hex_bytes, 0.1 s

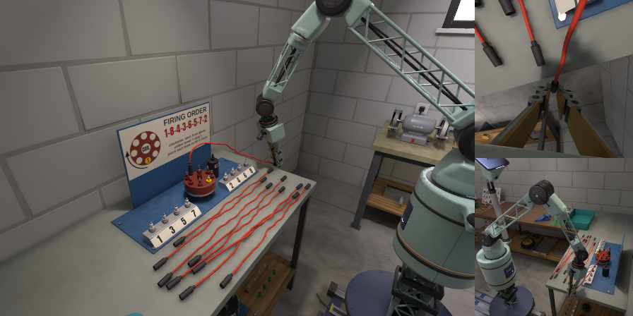R 227 632 1172, 28 95 16, -48 -1 88, 15. Base. Camera 661, 1 47 88, 100 -2 0

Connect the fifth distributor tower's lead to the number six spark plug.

7A88087177E9853898FFF800800800
